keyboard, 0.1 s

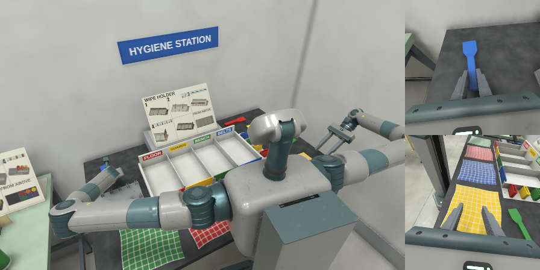R 622 860 964, -69 64 -34, -44 0 90, 54. L -564 971 913, -39 71 59, 83 0 55, 23. Base. Camera 982, -2 60 80, 100 4 0

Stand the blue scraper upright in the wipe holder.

L> r5 x21
